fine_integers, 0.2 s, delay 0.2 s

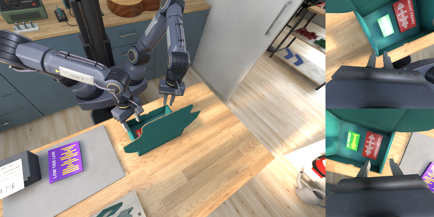R 491 -30 127, 23 6 -97, 37 -93 3, 57. L 461 171 127, 10 -12 -99, -49 -87 5, 20. Base. Camera 799 -123 714, -45 35 -82, 50 86 10
49051,-2962,12697,-30446,-5944,-3698,5694,46079,17073,12708,29492,-7703,1942,1969,0,0,0

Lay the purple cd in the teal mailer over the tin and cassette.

47485,-12759,12672,-29344,-10223,-2992,2010,45674,7345,12471,28250,-11597,1728,1969,-11,17,0
